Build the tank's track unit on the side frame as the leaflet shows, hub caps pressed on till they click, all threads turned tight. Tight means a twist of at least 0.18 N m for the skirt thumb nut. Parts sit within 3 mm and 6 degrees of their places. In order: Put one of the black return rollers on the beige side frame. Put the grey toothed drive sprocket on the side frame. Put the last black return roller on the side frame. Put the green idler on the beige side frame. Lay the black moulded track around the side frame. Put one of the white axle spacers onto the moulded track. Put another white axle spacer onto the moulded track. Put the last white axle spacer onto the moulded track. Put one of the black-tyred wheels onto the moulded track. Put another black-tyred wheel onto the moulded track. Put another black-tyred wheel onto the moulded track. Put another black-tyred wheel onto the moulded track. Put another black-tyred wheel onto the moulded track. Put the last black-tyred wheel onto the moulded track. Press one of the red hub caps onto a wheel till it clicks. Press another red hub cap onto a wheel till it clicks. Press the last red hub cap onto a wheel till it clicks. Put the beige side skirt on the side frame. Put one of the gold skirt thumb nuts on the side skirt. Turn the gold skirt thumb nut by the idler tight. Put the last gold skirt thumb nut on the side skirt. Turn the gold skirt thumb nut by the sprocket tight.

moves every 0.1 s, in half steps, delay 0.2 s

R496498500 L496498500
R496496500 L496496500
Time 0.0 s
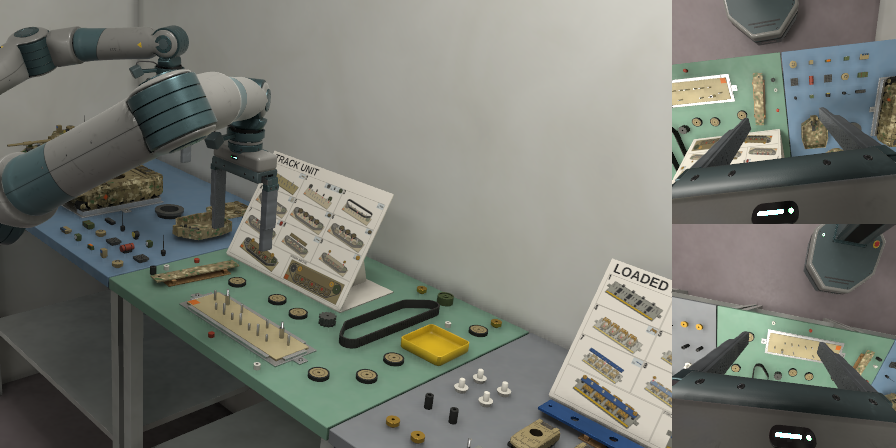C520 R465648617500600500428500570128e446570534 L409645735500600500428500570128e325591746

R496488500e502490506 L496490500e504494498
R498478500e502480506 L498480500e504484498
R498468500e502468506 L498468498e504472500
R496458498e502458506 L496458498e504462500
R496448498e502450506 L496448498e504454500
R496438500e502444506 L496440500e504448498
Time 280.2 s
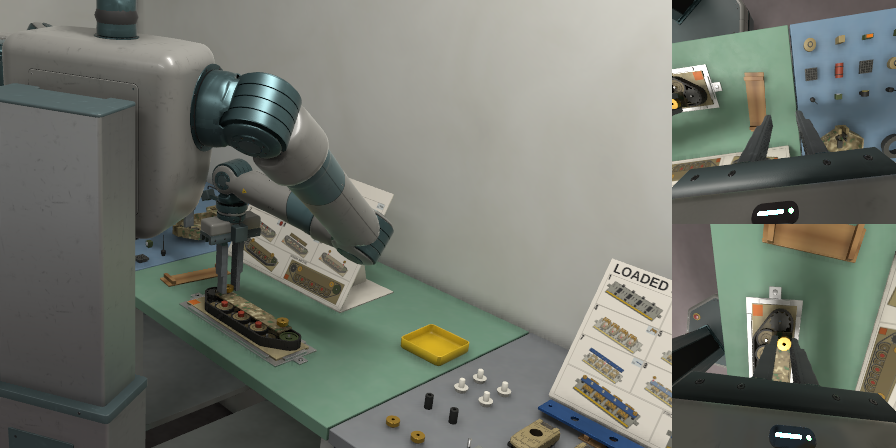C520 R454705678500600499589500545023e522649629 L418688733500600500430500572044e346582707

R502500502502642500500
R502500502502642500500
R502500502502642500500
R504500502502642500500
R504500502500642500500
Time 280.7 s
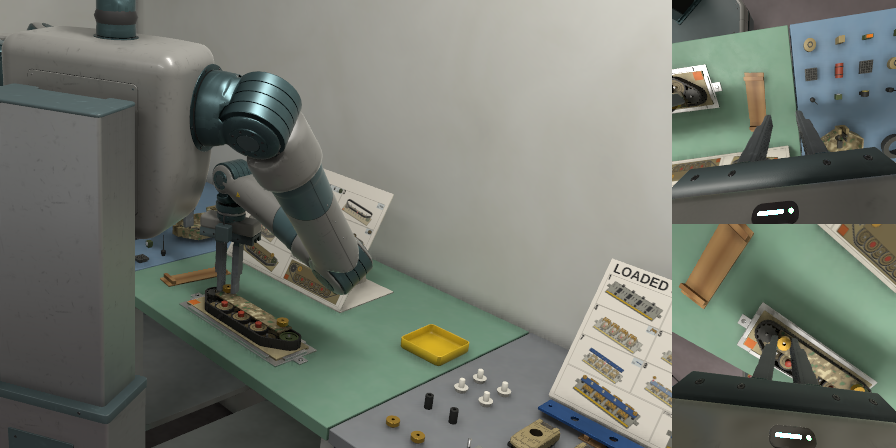C520 R454705678500600500585500447023e511662620 L418688733500600500430500572044e346582707

R504500502500644500500e453528478
R504500502500636500500e478512491
R504500500500596498500
R506500500500552498500
hold
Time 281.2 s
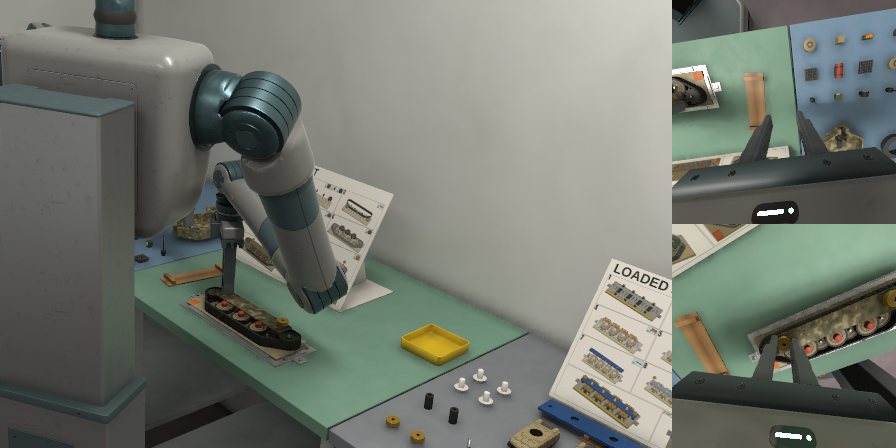C520 R453705679499600500506500400023e503668615 L418688733501600500430500572044e346582707

hold
hold
hold
R504498502502454500510e570450543
R502498502502408500500e624398580
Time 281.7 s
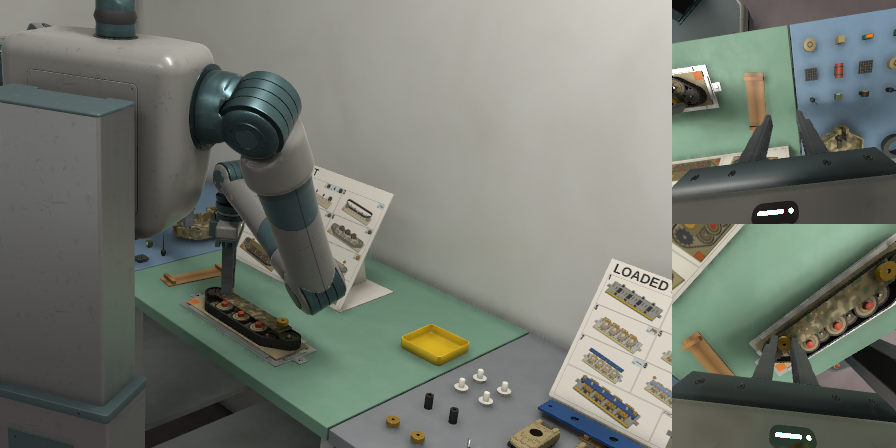C520 R453705679500600500497500400023e502668615 L418688733501600500430500572044e346582707

R506500500500374498500e633374594
R506500494498362498500
R504500492498358500500
R500498492498354502500
R500498494498352502500
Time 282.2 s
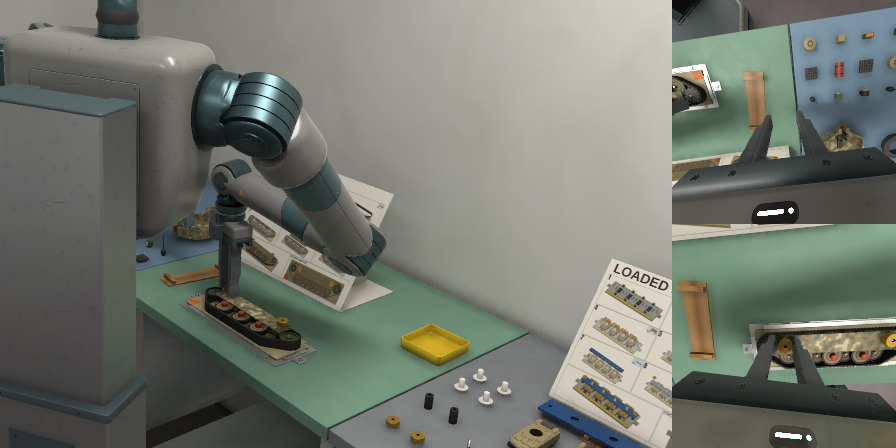C520 R454706679501600501569500428033e522649630 L418688734500600500430500572044e346582707

R502498498498352500500
R502498498500352500500
R500498500500352500500
R500498498500352502500
R500498498500352500500
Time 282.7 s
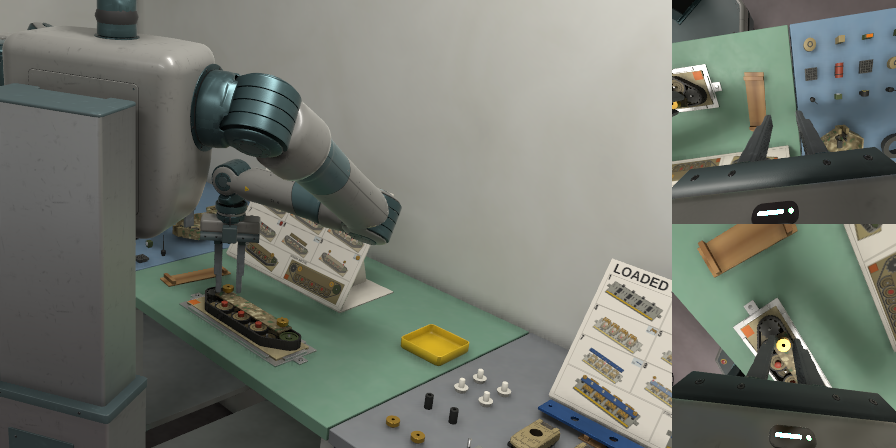C520 R454706679501600501596499527033e528636637 L418688734500600500430500572044e346582707

R502496498498352500500
R500496498500352500500
R500498498500352500500
R500498496500352500500
R500498498500352500500
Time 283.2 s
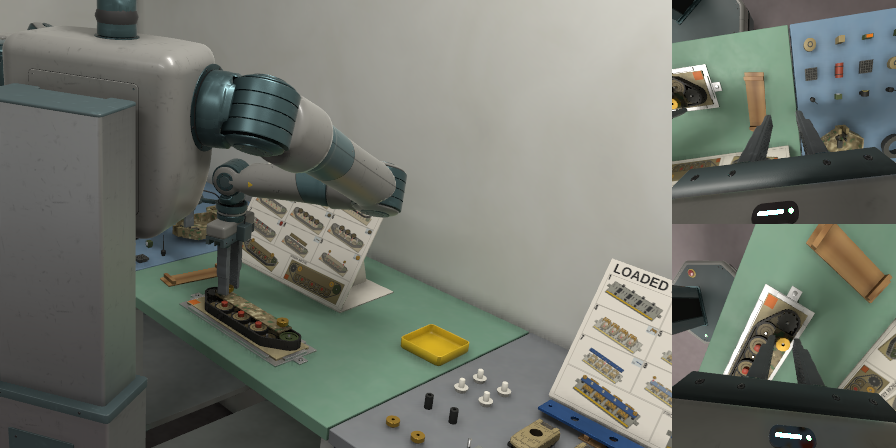C520 R454706679500600501523499597033e530625644 L418688733500600500430500572044e346582707

R500498498498352500500
R500498498498352500500
R500498498500352500500
R500498498500352500500
R500498498500356500500e491448526
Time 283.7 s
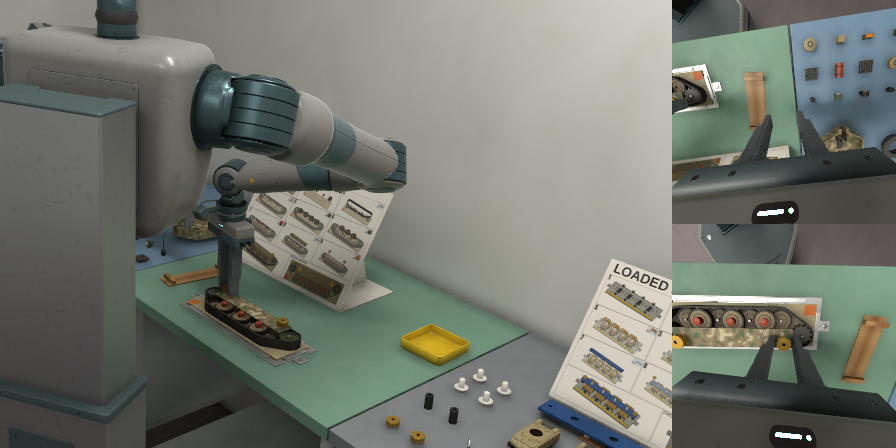C520 R454706679500600500425500567033e530614650 L418688733500600500430500572044e346582707

R500498498500392500500
R502496498500438500467
hold
R500498496500492500500
hold
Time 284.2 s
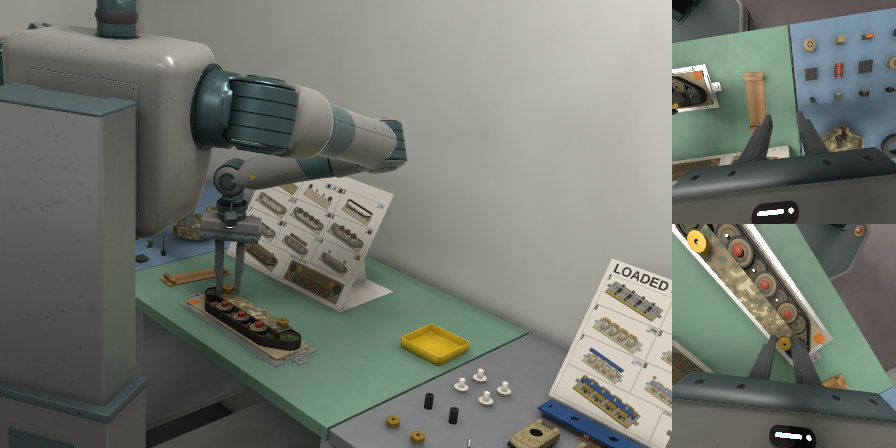C520 R454706679500600500400500504024e529607653 L418688734500600500430500572044e346582707

R502498496500502500500
R502498496500538500500
R502498496500586500500
R502498498500624500500
R500498498500640500500
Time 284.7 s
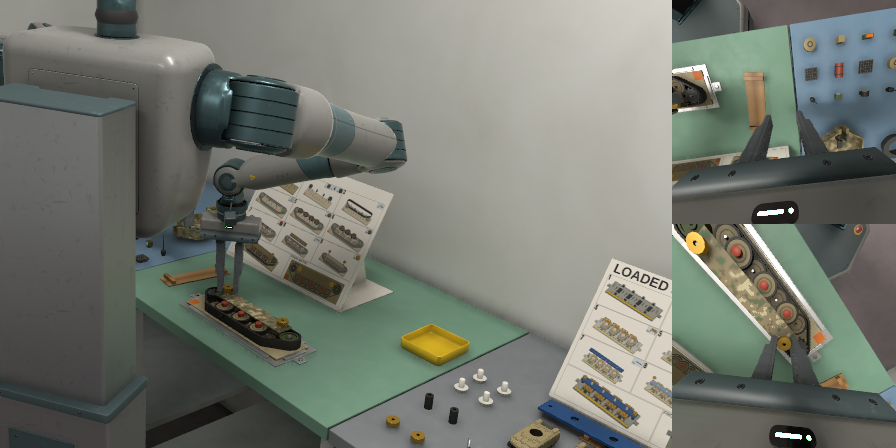C520 R454706679500600500402500521024e529609653 L418688734500600500430500572044e346582707

R500498498500646500500
R500498498500648502500
R500498498500648502500
R500498498500648502500
R500498498500648500500
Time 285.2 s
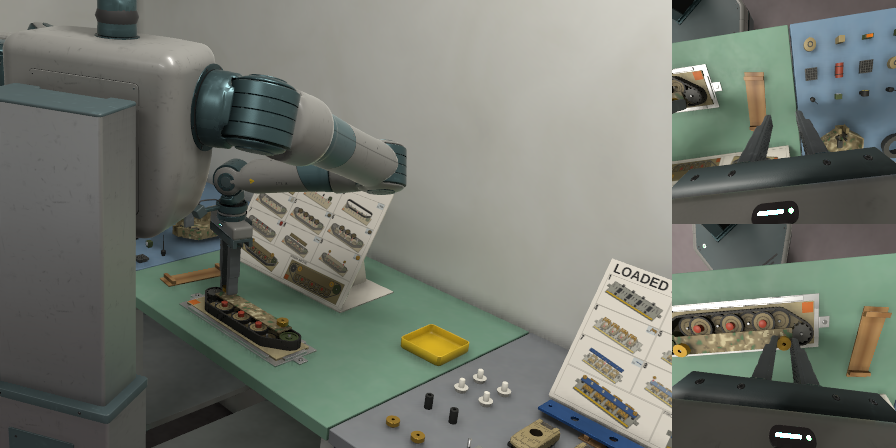C520 R454706679500600500469500595024e531619647 L418688733500600500430500572044e346582707

R498498500500648500500e495548474
R498498500500648500500
R500498500502648500500
R500498500502648500500
R500498502502648500500
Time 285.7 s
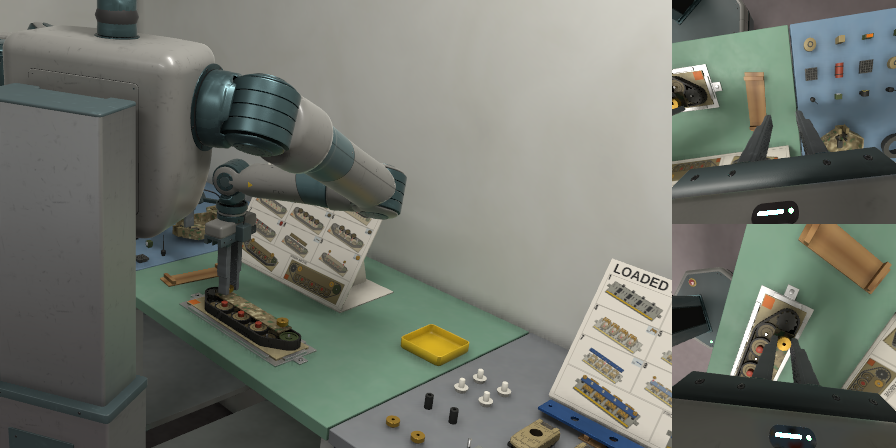C520 R454706678500600499568500573024e530630641 L418688733500600500430500572044e346582707

R500498502502648500500
R502498502502648500500
R502498500500648500500
R502498500500650500500
R502498500502650500500
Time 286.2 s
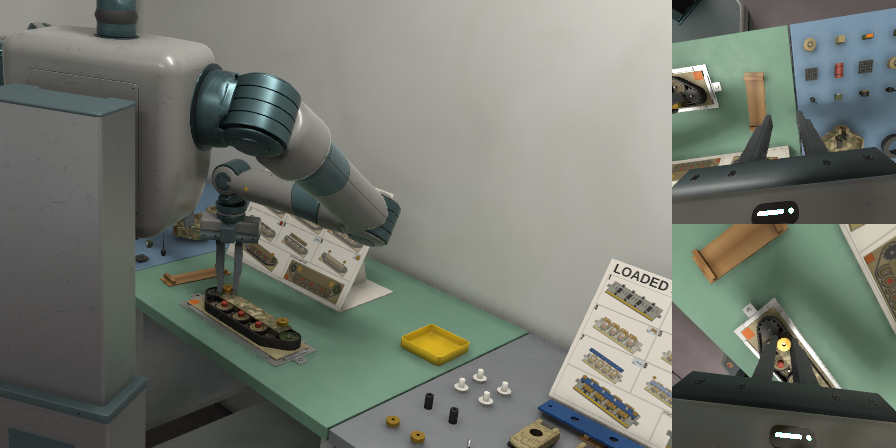C520 R454706679500600500597500475023e526642634 L418688733500600500430500572044e346582707

R502498500502648500500
R502498500502648500500
R502498500500644500500
R502498500500610500500
R504498500500564500500
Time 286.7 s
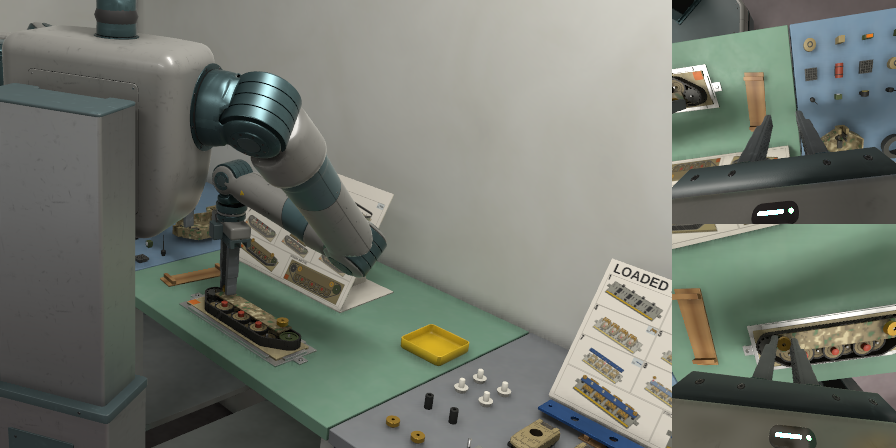C520 R454706679500600500525500403023e518655625 L418688733500600500430500572044e346582707

hold
hold
hold
hold
R502498500502452500510
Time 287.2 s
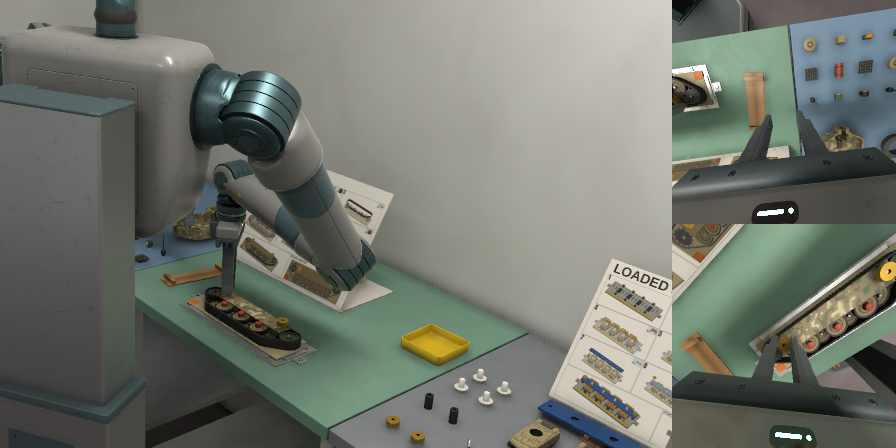C520 R454706679500600500497500400023e515658623 L418688733500600500430500572044e346582707

R502498500502404500500
R500498498500366500500
R500498496500356500500
R500498496500352500500
R500496496500352500500
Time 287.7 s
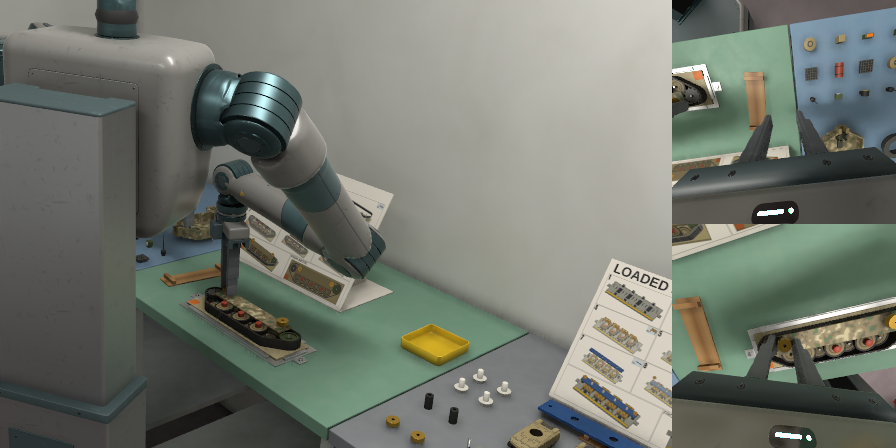C520 R454706679500600500556500417033e521650628 L418688734500600500430500572044e346582707

R500496496500352500500
R500498496500352500500
R500498498500352500500
R500498498500352500500
R502498498498352500500
